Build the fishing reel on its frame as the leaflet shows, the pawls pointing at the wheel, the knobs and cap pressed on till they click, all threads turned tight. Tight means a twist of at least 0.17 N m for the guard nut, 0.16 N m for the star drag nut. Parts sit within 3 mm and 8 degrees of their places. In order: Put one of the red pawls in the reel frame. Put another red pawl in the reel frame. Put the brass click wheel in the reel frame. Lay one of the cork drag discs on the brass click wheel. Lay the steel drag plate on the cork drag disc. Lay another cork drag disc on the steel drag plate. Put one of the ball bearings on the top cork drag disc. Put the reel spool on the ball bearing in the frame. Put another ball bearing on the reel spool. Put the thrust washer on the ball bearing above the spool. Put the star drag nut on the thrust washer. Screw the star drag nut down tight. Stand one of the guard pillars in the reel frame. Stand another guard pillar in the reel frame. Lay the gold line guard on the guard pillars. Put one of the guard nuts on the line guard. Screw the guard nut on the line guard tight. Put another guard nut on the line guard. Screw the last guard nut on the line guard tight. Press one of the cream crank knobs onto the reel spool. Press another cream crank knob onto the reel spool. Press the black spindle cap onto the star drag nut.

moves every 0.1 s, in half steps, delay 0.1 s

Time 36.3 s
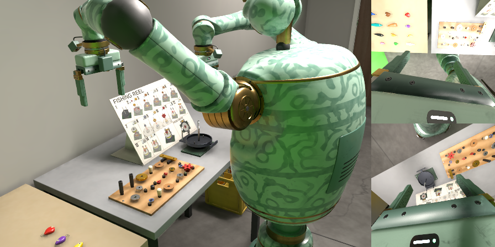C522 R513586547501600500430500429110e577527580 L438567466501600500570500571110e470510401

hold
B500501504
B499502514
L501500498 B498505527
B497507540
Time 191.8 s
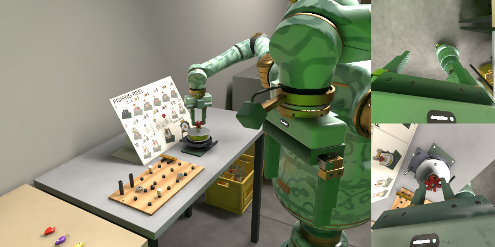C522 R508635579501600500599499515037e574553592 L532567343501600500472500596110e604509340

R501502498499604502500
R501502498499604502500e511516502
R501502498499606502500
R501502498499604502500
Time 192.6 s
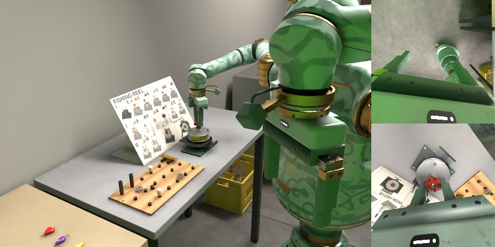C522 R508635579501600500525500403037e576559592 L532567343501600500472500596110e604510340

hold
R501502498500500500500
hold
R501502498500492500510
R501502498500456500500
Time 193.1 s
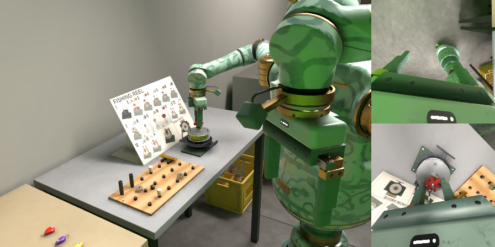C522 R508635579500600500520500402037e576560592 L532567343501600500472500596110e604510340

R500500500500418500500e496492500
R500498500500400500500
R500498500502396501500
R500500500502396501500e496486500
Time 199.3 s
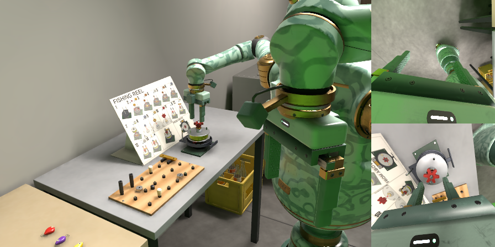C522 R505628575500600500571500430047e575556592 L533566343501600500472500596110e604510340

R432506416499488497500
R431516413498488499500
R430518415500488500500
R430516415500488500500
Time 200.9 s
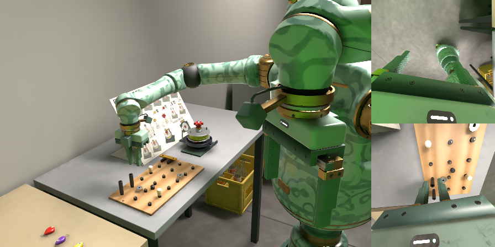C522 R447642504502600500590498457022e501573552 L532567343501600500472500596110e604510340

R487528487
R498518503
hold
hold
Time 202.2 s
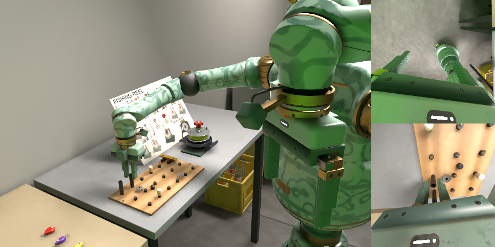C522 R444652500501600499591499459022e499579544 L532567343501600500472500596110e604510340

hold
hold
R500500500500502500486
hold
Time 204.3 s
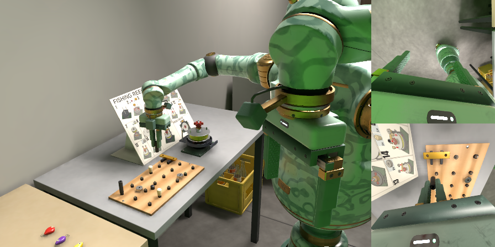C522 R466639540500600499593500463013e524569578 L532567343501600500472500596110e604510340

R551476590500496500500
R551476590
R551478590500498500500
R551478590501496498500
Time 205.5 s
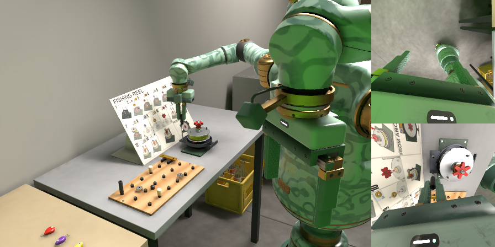C522 R489630583501600499595499468013e560559592 L532567343501600500472500596110e604509340

hold
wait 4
R500506500
R499514502
R499514502503500499500
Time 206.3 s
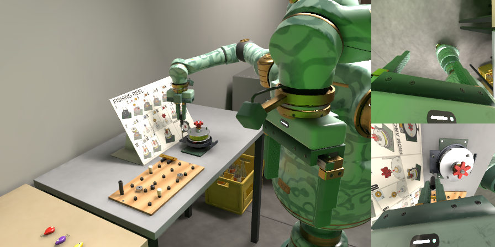C522 R489630582501600499595499468013e559559592 L532567343501600500472500596110e604509340

R500512500
R501508498
R501506498
R500504500
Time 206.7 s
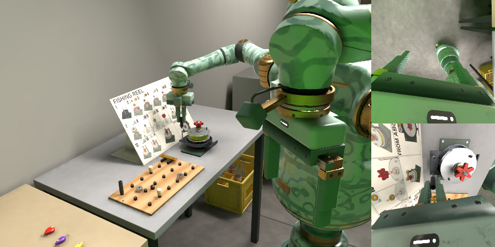C522 R489633583501600500595499468013e558559592 L532567343501600500472500596110e604509340

hold
hold
hold
R502514501
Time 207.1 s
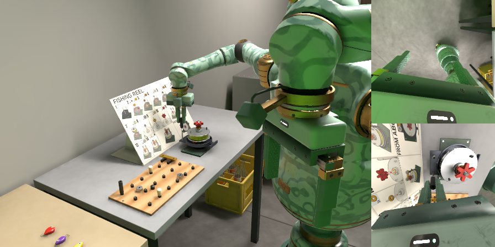C522 R489634583501600500595499468013e558559592 L532567343501600500472500596110e604509340

R502530501
R500540500
R500542500
R501544498
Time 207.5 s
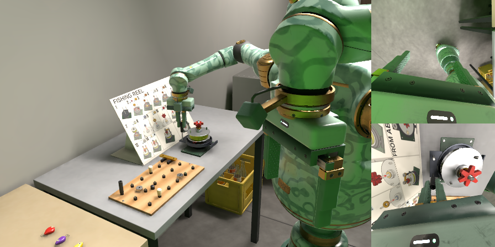C522 R489640583501600500595499468013e557560592 L532567343501600500472500596110e604509340

R501542498
R500532500
R502520501
R502508501
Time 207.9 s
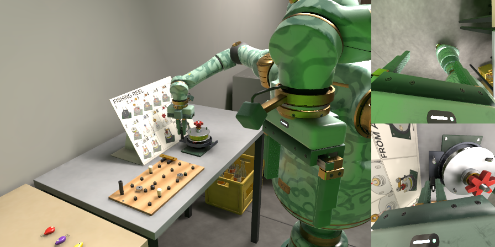C522 R489648582501600500595499468013e554561591 L532567343501600500472500596110e604509340

R500502500499500502490
R500500500
hold
hold
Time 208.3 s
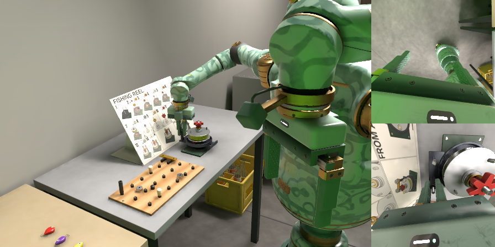C522 R489649583500600500595500468012e553561591 L532567343501600500472500596110e604509340

hold
R500498500500500500510
R500498500500500500506
hold
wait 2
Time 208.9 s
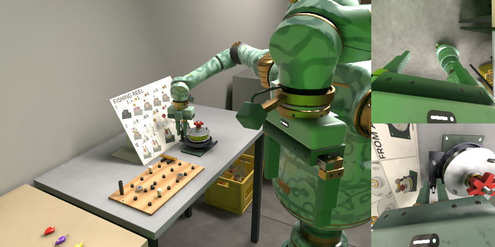C522 R489649583500600500595500468018e554561591 L532567343501600500472500596110e604509340

hold
R503480499
R501456498
R499424497
R493408489e521496504
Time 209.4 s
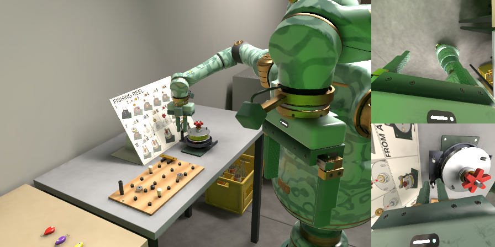C522 R489643582500600500595500468018e555560591 L532567343501600500472500596110e604509340

R478424459501498498500
R459458428501498498503
R448490409498498499500
R443510402498498499500
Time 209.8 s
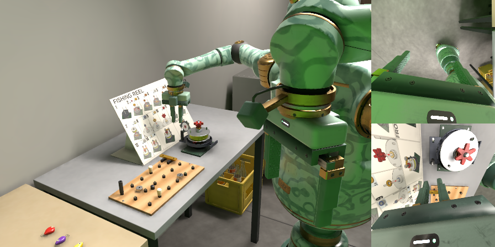C522 R483629572501600500595500469021e554560591 L532567343501600500472500596110e604509340

R445518403500498500500
R445518403500498500500
R445516403499498502500
R445516403499498502500
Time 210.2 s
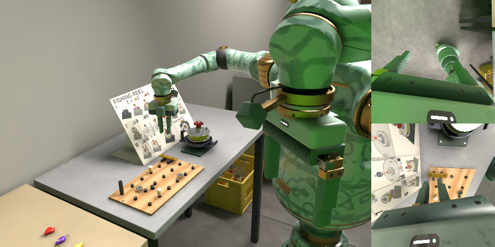C522 R471633551501600500596499471021e536564585 L532567343501600500472500596110e604509340

R446518404
R445518403500498500500
R445516403
R445516403499496502500
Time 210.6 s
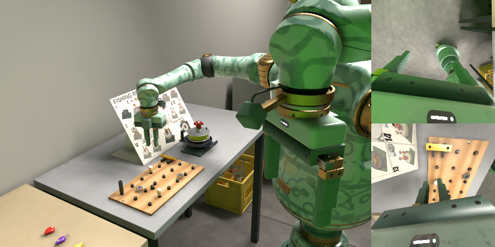C522 R460637531502600500596498472021e519569574 L532567343501600500472500596110e604509340

R446516404e434512424
R446518404
R445516403499498502500
R446518404
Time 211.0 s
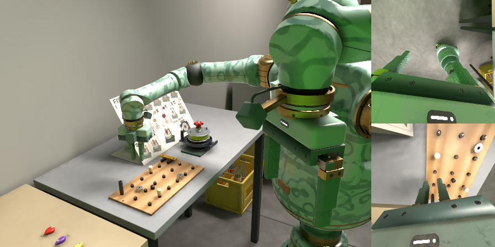C522 R448641510501600500596499473021e505573558 L532567343501600500472500596110e604510340

R449516410499498502500
R455514421
R468512445
R481512470
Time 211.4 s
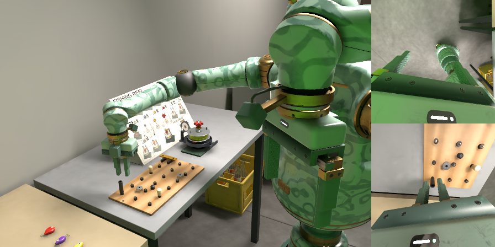C522 R438644492501600499597498474021e495576537 L532567343501600500472500596110e604510340

R492508490
R498502499500498500500
hold
hold
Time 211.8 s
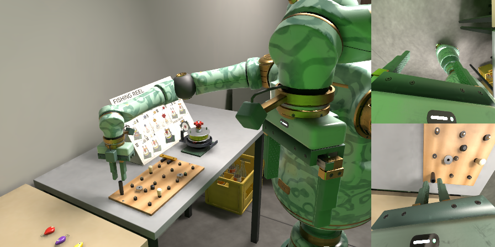C522 R436646489501600499597498475021e494577531 L532567343501600500472500596110e604510340

hold
R500510500
R500522500500498500500
R502530501
R502528501
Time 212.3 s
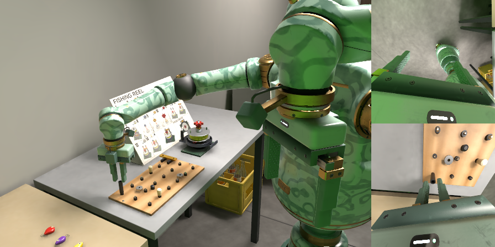C522 R436648489501600499597498476021e494578530 L532567343501600500472500596110e604510340

R500522500
R500514500
R500506500
hold
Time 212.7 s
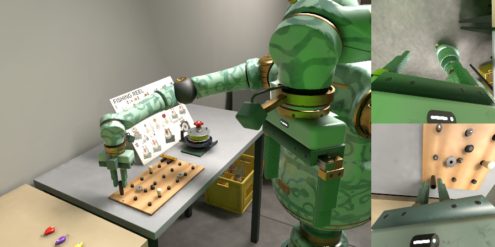C522 R436653489502600499597498476021e494581529 L532567343501600500472500596110e604510340

hold
R502498501502500501487
hold
hold
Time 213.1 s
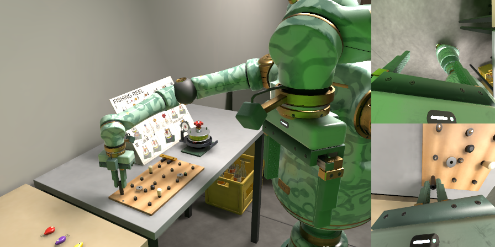C522 R436653489501600500597499476012e494581529 L532567343501600500472500596110e604510340

R500500500500500500495
hold
R500498500500500500495
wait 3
R503488499
R504478505
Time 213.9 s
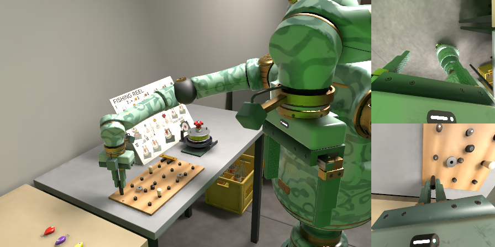C522 R436653489501600500597499476012e494581529 L532567343501600500472500596110e604510340

R517472529
R534472556498502499500
R545474579
R552476591500502500500
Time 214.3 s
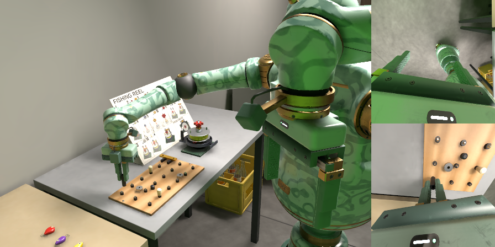C522 R440648495501600500597499476012e496578538 L532567343501600500472500596110e604510340

R557478594500502500500
R557478594
R556478596499502497500
R556478596
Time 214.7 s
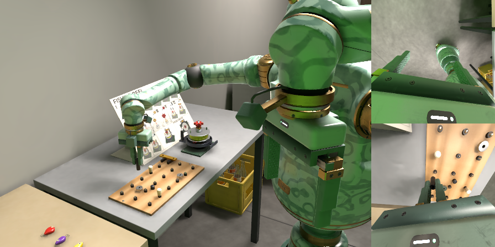C522 R451643514500600500597500474012e506574559 L532567343501600500472500596110e604510340

R556478596501502498500
R556476596
R556476596500502500500
R556478596
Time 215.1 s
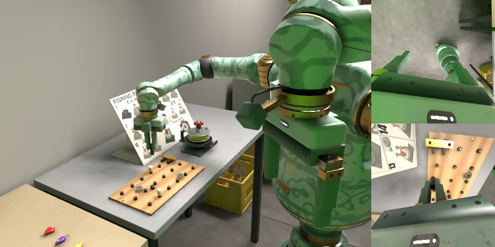C522 R462639534500600500596500473012e520570575 L532567343501600500472500596110e604510340

R557478594501504498500
R555478594
R554478592
R556478593500502500500
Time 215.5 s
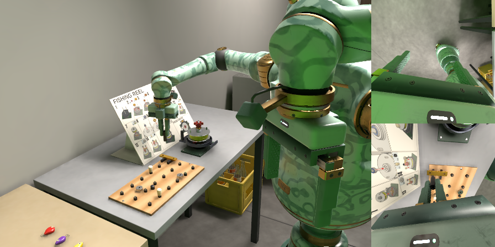C522 R474634554500600500596500471012e537565586 L532567343501600500472500596110e604510340

R555478594
R555478594500502500500
R556476593e572486513
R554478592501502498500
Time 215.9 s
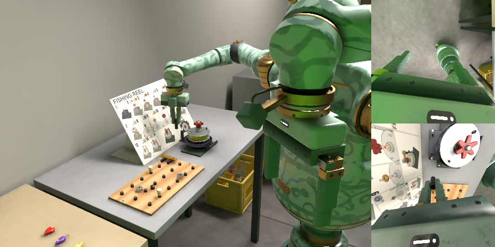C522 R485629574500600499595500470012e554559591 L532567343501600500472500596110e604510340

R550486587
R544496574500502500500
R525508543
R508520517
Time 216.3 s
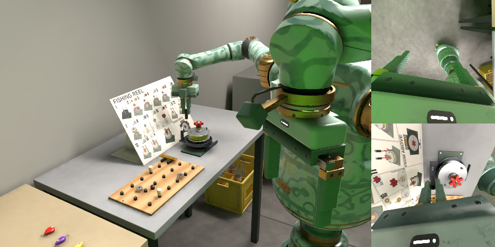C522 R495626592500600499595500469012e567557592 L532567343501600500472500596110e604509340

R501516503
R500506500
hold
hold
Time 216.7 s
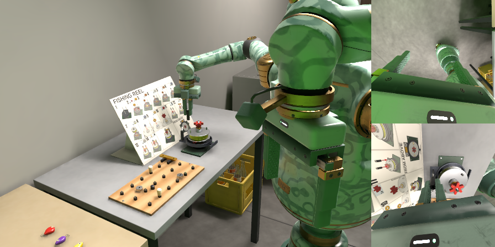C522 R497629594500600499595500469012e567557592 L532567343501600500472500596110e604509340

hold
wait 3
R500506500
R500514500
R500514500
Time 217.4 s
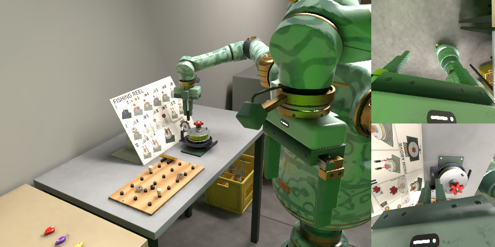C522 R497630594500600499595500469012e567557592 L532567343501600500472500596110e604509340

R500510500
R500508500
R500508500
hold
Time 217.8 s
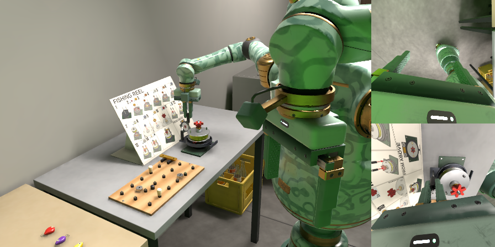C522 R497633594500600499595500469012e566557592 L532567343501600500472500596110e604509340

hold
hold
R500514500
R500530500
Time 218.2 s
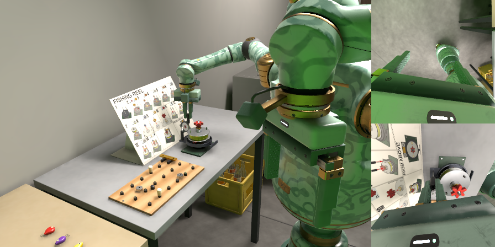C522 R496633594500600499595500469012e566558592 L532567343501600500472500596110e604509340

R500540500
R501544498
R502546501
R502542501
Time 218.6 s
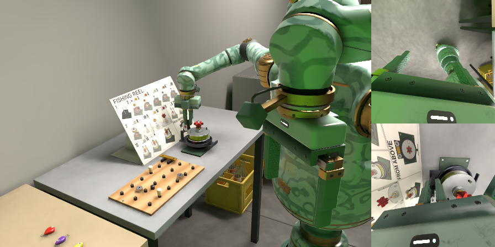C522 R497642594500600499595500469012e564559592 L532567343501600500472500596110e604509340

R500532500
R500520500
R500508500
R502502501
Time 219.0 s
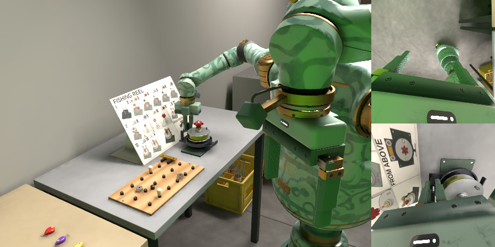C522 R496648594500600499595500469012e561560592 L532567343501600500472500596110e604509340

hold
hold
R500498500500500500510
R500498500500500500506
hold
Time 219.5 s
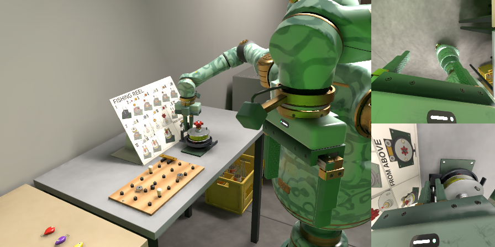C522 R497648594500600499595500469022e561560592 L532567343501600500472500596110e604509340

hold
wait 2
R500480500e509502501
R501456498e518498502
R499428497500498500500e525490501
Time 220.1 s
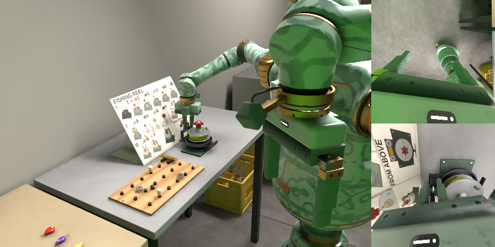C522 R496647594500600499595500469018e562560592 L532567343501600500472500596110e604510340

R497414493500494500500e521486501
R491432480501484498500
R484460465501472498508
R479492454498464499500
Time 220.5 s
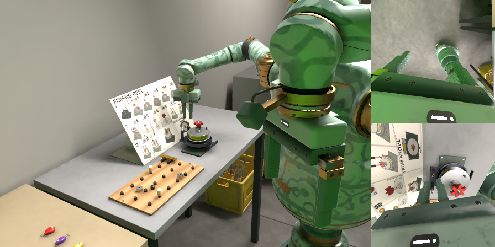C522 R496632592500600500597500474018e566558592 L532566343501600500472500596110e604509340

R476512455498462499500
R477522453500462500500
R479524454500462500500
R479524454500462500500
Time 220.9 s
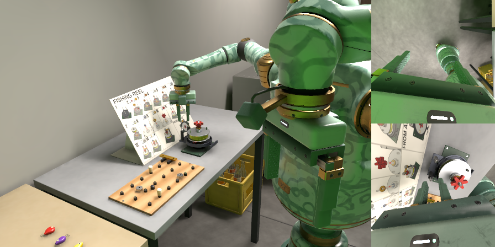C522 R491633583501600500600499501026e560558592 L532567343501600500472500596110e604509340

R477524453500462500500
R477524453499462502500
R478524456499462502500
R478524456500464500500
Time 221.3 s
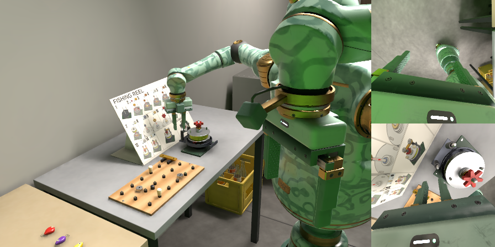C522 R486638573501600500596499529026e553560591 L532567343501600500472500596110e604509340

R477524453500464500500
R477524453500462500500
R479524454500462500500
R479524454500462500500
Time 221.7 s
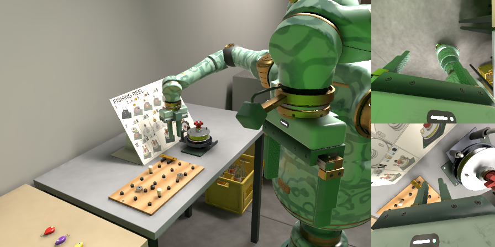C522 R481643563501600500584499553026e544563588 L532567343501600500472500596110e604509340

R479522454499462502500
R477522453499462502500
R478524456500464500500
R483522466500472500500
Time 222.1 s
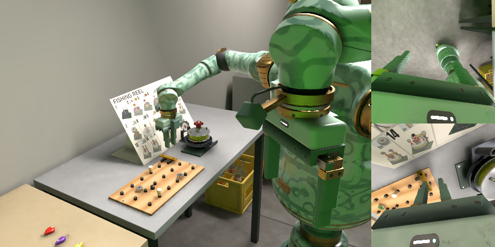C522 R477649553501600500566500575026e536567585 L532567343501600500472500596110e604509340

R490518478500482500500
R496510488500490500500
hold
hold
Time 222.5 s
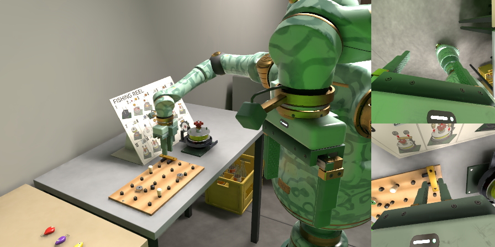C522 R474653548501600500554499584026e531569582 L532567343501600500472500596110e604509340

hold
hold
R503512499499504502500
R506524499
R506526499
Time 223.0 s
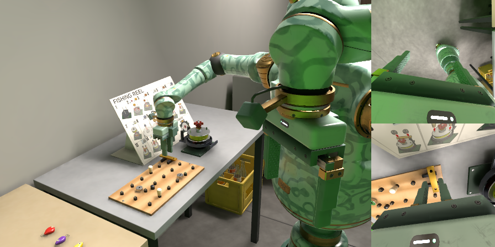C522 R474654548501600500555500584026e531570582 L532567343501600500472500596110e604509340

R501520498500502500500
R500510500
hold
hold
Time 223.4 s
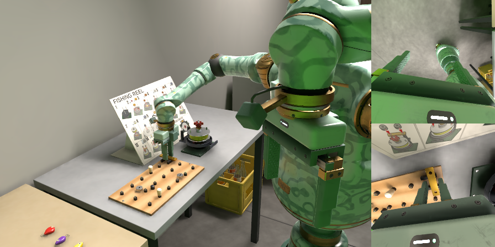C522 R475658547501600500556500583026e530571582 L532567343501600500472500596110e604509340

R500500500500500500485
hold
hold
hold
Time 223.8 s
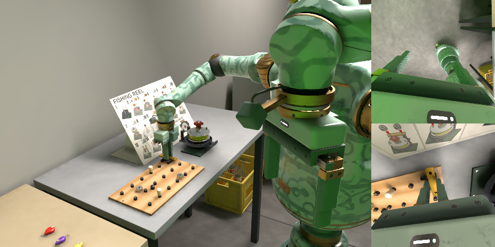C522 R475658547501600500556500583017e530571582 L532567343501600500472500596110e604509340

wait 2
R500488500500500500490
R502472501
R503446502500502500500
R504430505500506500500
R508432514500518500500
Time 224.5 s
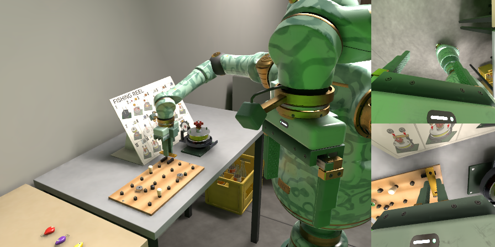C522 R475652548501600500556500583017e532569583 L532567343501600500472500596110e604509340

R512448526500530500500
R515464533500536500500
R516476535500536500500
R516484535500538500500
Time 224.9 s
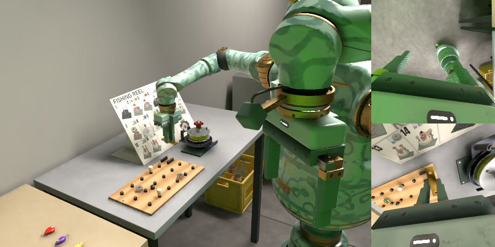C522 R477641552500600500571500571017e538565586 L532567343501600500472500596110e604509340

R516488535500538500500
R517490534500538500500
R516490535501538498500
R516490535501538498500
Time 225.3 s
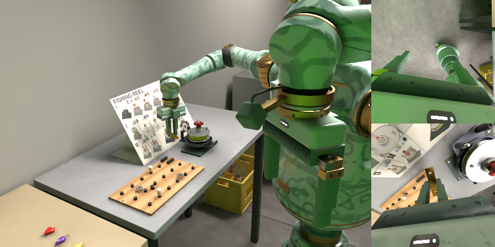C522 R480638560500600500587500549017e544563588 L532567343501600500472500596110e604509340

R517490534500538500500e528498508 Le502500501
R517490534500538500500
R517490534500538500500
R516490535500538500500
